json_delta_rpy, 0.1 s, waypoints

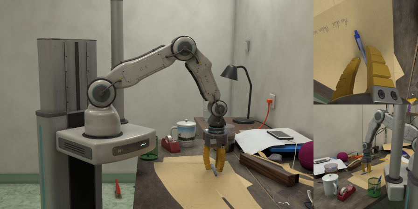R 343 337 14, 0 0 -100, 74 68 0, 31. Camera 1064 -759 478, -68 72 -16, 72 69 0

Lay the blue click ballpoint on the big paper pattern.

{"arm": {"position": {"x": -3.9, "y": -4.5, "z": 34.6}, "rotation": {"roll": 0.2, "pitch": -0.1, "yaw": -0.9}, "grip": 0.44}}
